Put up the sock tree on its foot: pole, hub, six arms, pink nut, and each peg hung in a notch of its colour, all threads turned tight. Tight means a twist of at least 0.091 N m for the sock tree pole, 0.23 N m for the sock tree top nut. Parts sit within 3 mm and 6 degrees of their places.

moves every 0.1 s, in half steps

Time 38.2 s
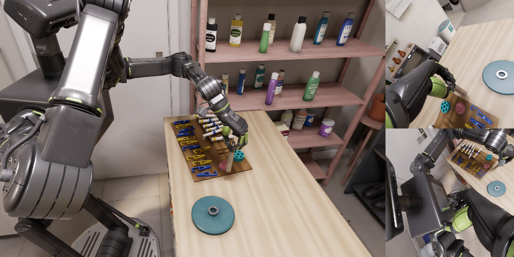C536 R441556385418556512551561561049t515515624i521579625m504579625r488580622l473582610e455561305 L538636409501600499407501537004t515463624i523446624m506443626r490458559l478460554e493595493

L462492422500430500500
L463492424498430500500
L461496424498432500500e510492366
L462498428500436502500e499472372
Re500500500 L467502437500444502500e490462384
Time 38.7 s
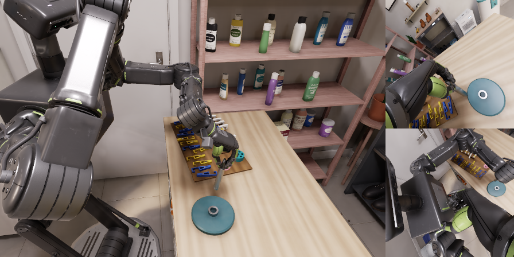C536 R441556385418556512551560561049t515515624i521579625m504579625r488580622l473582610e455561305 L528636388501600499403500474004t515463624i523446624m506443626r490458559l478460554e498592459

L473506446500452500500e482464399
L478510459500464500500e481476424
L484510472500474500500e483492446
L491510487498486500500
L495508497498494500500
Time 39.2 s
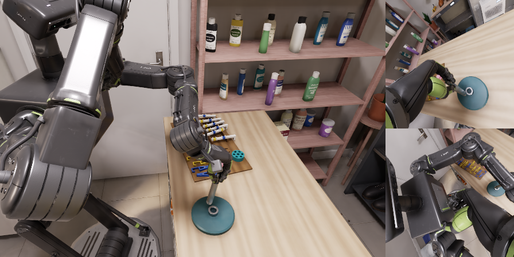C536 R441556384418556512551560561049t515515624i521579625m504579625r488580622l473582610e455560305 L523639377501600500416501445004t515463624i523446624m506443626r490458559l478460554e494587441

L496504501
hold
hold
hold
hold
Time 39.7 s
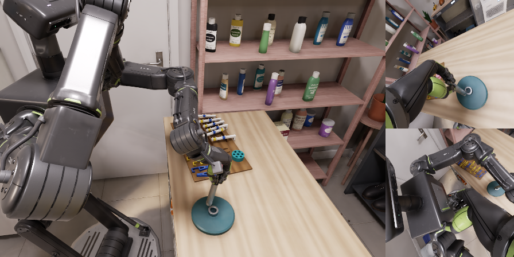C536 R441556385418556512551560561049t515515624i521579625m504579625r488580622l473582610e455560305 L523640377501600499417500445004t515463624i523446624m506443626r490458559l478460554e493588440

L499498504
L499496506
L499496506
hold
hold
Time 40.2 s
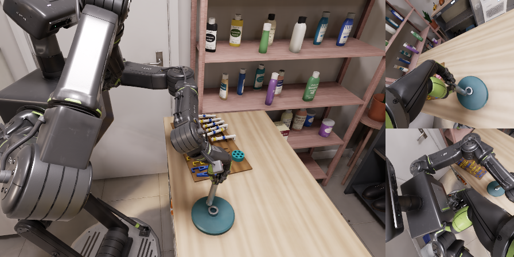C536 R441556385418556512551560561049t515515624i521579625m504579625r488580622l473582610e455560305 L523640377501600499417500445004t515463624i523446624m506443626r490458559l478460554e494588441

L498498500
L500500500
L504502499
L506504499
L507506497t498496499i500501500m500505498
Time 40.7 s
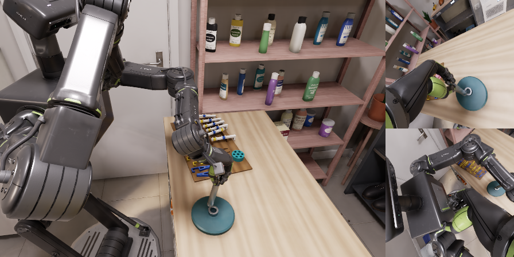C536 R441556385418556512551560561049t515515624i521579625m504579625r488580622l473582610e455560305 L524641377501600499417500445004t515463624i523446624m506443626r490458559l478460554e493588440

L509506494
L509506496
L507506497
L504502499
L502500500
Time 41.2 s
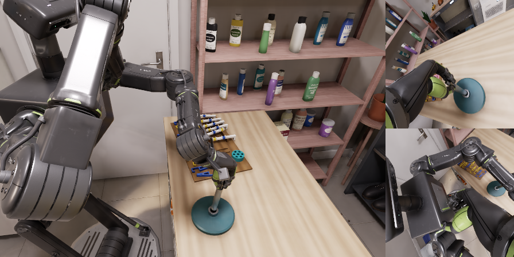C536 R441556385418556512551560561049t515515624i521579625m504579625r488580622l473582610e455560305 L527643375501600499417500445004t514464624i523447624m507443626r490458559l478460554e493590438

hold
hold
hold
L496498503
L496500503
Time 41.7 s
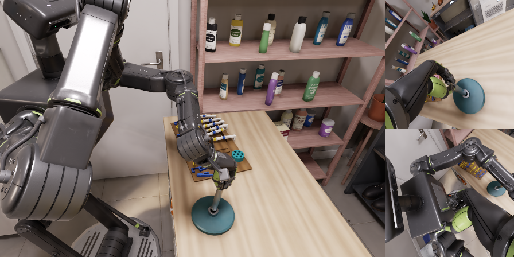C536 R441556385418556512551560561049t515515624i521579625m504579625r488580622l473582610e455560305 L527643374501600499417500445004t514464624i523447624m507443626r490458559l478460554e492590437

L498502502
L498502502
L496502501
L496502501
L498504502
